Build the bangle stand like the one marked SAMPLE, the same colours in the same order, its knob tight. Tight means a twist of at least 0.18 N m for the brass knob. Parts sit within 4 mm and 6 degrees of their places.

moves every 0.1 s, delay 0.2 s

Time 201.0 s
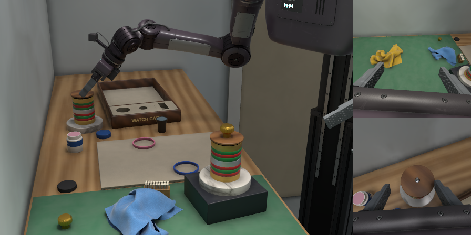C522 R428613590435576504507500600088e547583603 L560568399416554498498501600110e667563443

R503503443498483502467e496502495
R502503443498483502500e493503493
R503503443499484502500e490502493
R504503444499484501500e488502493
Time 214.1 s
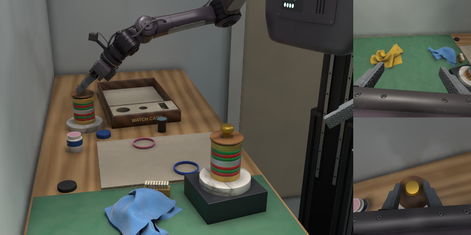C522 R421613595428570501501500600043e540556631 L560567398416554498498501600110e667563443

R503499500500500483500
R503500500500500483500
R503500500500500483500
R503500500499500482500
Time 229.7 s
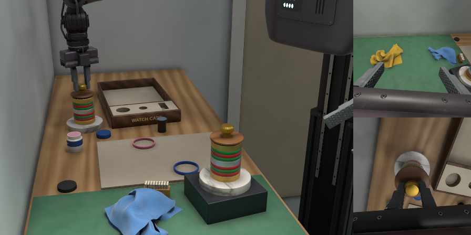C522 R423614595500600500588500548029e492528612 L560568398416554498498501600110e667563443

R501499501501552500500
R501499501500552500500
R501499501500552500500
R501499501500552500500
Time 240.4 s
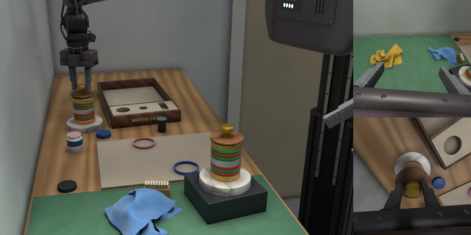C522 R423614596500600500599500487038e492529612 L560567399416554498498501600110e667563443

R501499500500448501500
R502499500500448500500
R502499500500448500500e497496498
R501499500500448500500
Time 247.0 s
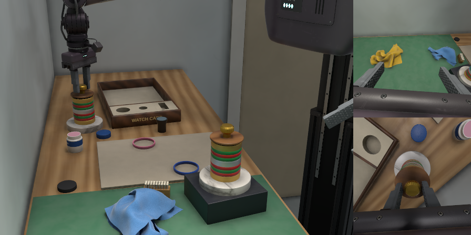C522 R423615596500600500456500410038e492531612 L560567399416554498498501600110e667563443

R501499500500448500500
R502499501500448500500
R502498500500448500500
R502498500500447500500
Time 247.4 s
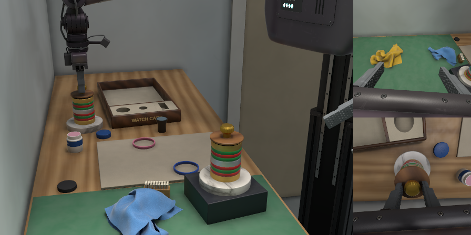C522 R422615596500600500534500406038e492531611 L560568398416554498498501600110e667563443

R502499500500447500500
R501499500500448500500e498495498
R501499500500448500500
R501499500500448501500
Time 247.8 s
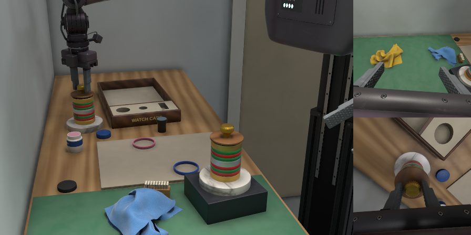C522 R423615596500600500591500459038e492530612 L560567399416554498498501600110e667563443

R502500500500448501500
R502499500500448500500
R501498500500448500500
R501499500500448500500
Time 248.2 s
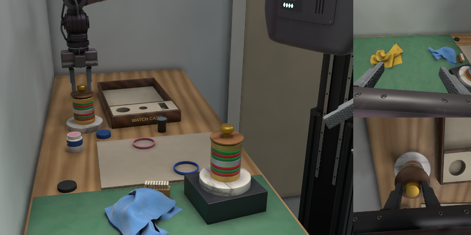C522 R423615596500600500593500537038e492528612 L560568398416554498498501600110e667563443

R501499500500448500500
R501499500500448500500
R501499500500448500500
R502499500500448500500
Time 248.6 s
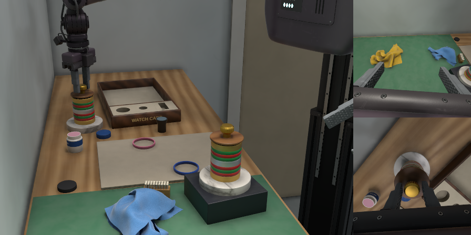C522 R423615596500600500538500592038e492527612 L560568399416554498498501600110e667563443

R502499500499448500500
R501499500499448500500
R501499500500448501500
R502499500500451501500
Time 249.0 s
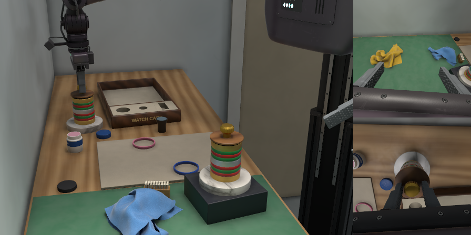C522 R423615596500600500460500592038e491526612 L560568399416554498498501600110e667563443

R502498500500470500500
R501498500500490500500
hold
R502500500500500500484
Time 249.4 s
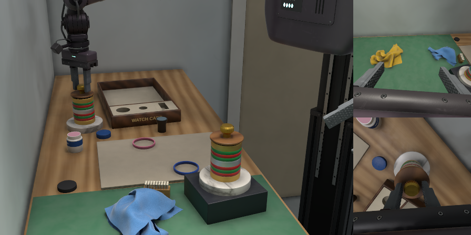C522 R423615596500600500413500549038e492526612 L560567399416554498498501600110e667563443

hold
hold
hold
hold
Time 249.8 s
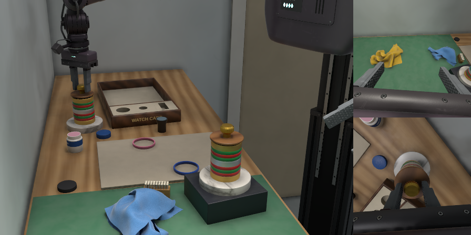C522 R423615596500600500412500547038e492526612 L560568399416554498498501600110e667563443

hold
hold
hold
R501499501500522500500
R501499501500544500490
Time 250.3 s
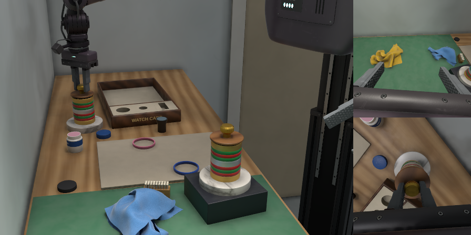C522 R423615596500600500412500547029e492526612 L560568398416554498498501600110e667563443

R501499501500552500500
R501499501500553500500
R501499501500552500500
R501499501500552500500
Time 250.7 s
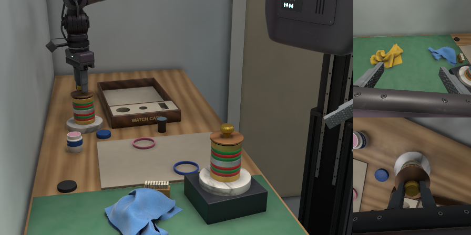C522 R423615596500600500448500585029e492526612 L560568398416554498498501600110e667563443

R501499501500553500500
R501499501500553500500
R501499501500552500500e498500498
R501499501500552500500
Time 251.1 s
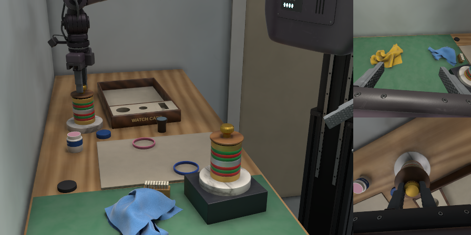C522 R423615596500600500525500597029e492527612 L560568398416554498498501600110e667563443

R501499501500552500500
R501499501500552500500
R501499501500552500500
R501499501500553500500
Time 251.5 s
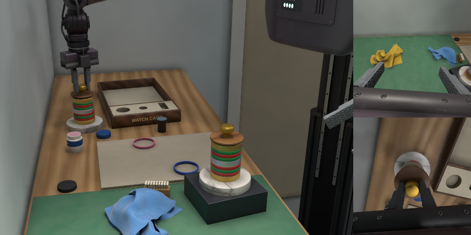C522 R423615596500600500587500550029e492528612 L560568398416554498498501600110e667563443

R501499501500552500500
R501499501500552500500
R501499501500552500500
R501499501500550500500
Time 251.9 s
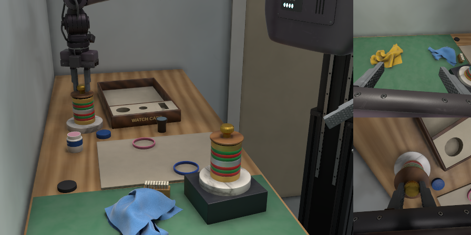C522 R423615596500600500596500473029e492529612 L560568398416554498498501600110e667563443

R501501501500538500500
R501503501500526500500
R501503501500522500500
R501503501500523500500
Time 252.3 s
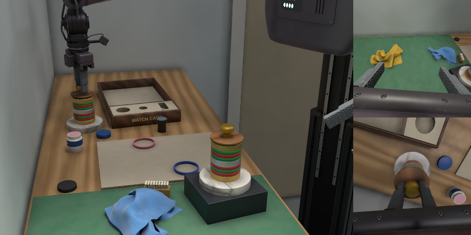C522 R423615596500600500556500417029e492530612 L560567398416554498498501600110e667563443

R501503501500524500500
R501503501499525500500
R501503501499525500500
R501503501500525500500
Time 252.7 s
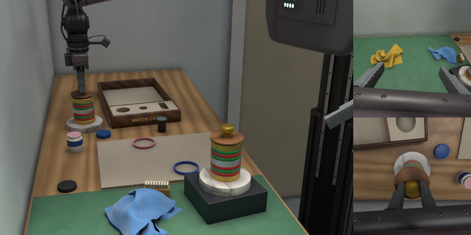C522 R423615596500600500523500403029e492531611 L560568398416554498498501600110e667563443

R501503501500526500500
R501503501499526500500
R501503501499526500500
R501503501500527500500
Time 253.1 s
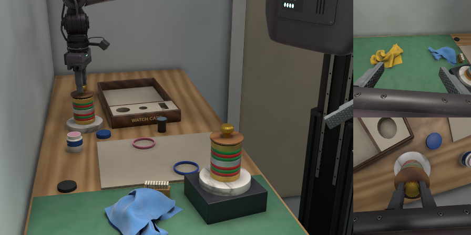C522 R423615596500600500487500401029e492531611 L560568398416554498498501600110e667563443

R501503501500527500500e498501498
R501503500500526500500
R501503500500526500500
R502502500500526500500
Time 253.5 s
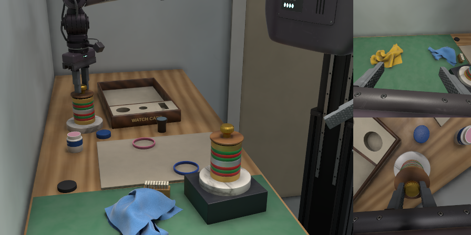C522 R423615596500600500451500413029e492532611 L560568398416554498498501600110e667563443

R502502500500521500500
R501502500500516500500
R501502500499512500500
R501502500499508500500
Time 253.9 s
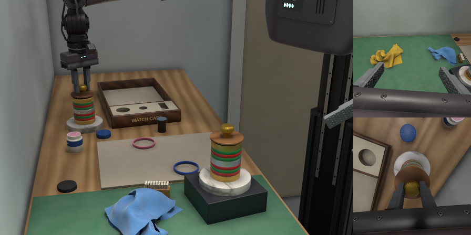C522 R423615596500600500424500435029e492532611 L560568398416554498498501600110e667563443

R501502500500504500500
hold
hold
R501499500500500500500
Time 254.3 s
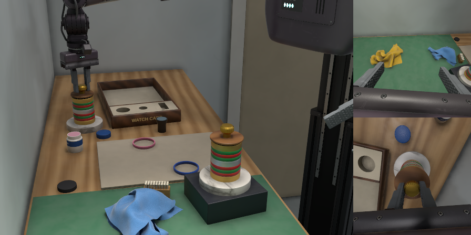C522 R423615596500600500418500443029e492532611 L560568398416554498498501600110e667563443

hold
hold
hold
hold
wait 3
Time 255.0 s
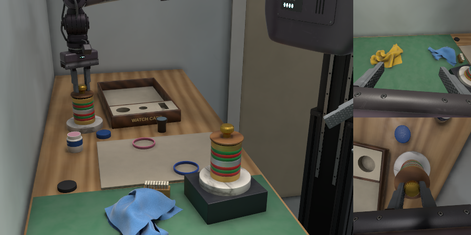C522 R423615596500600500418500443029e493532611 L560567399416554498498501600110e667563443

R502499500500500500522
hold
hold
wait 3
R501498500
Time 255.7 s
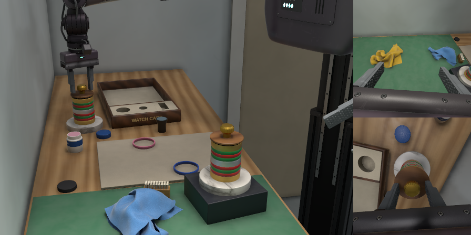C522 R423615596500600500418500443051e493532611 L560568398416554498498501600110e667563443

R501495500500501500500
R501490500e498493500
R501482500e498484502
R502476500e497478503
R502479500e499482502
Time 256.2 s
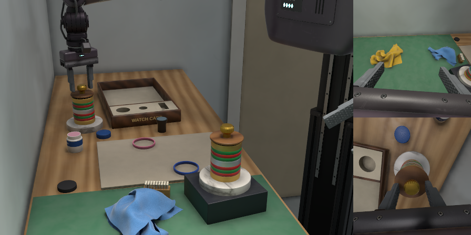C522 R422613596500600500417500444051e492531612 L560568399416554498498501600110e667563443

R502486500500501500500e498489500
R502494501
hold
hold
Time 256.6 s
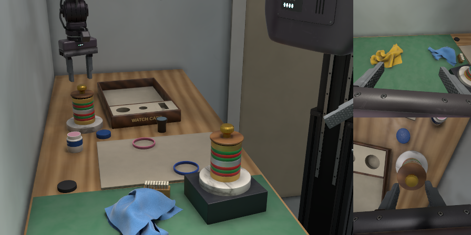C522 R423605595500600500417500445051e492523613 L560567399416554498498501600110e667563443

hold
R505496499501497501500
R509493498502494503500
R515490497502491506500
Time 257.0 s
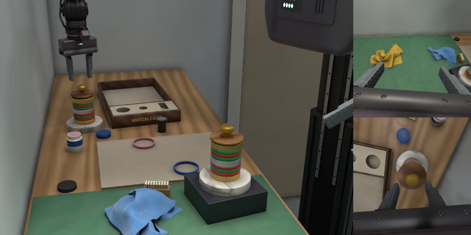C522 R423605596500600500417500445051e492523613 L560568399416554498498501600110e667563443

R520487496503487507500
R523485495504485508500
R523485494504485509500
R523485494504485508500
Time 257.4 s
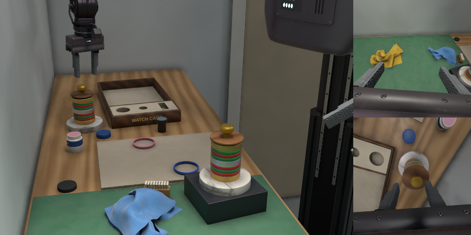C522 R428601595492600503425496434051e499518622 L560567399416554498498501600110e667563443

R522486495504485507500
R517490496502489505500
R511494497501493504500
R505497498
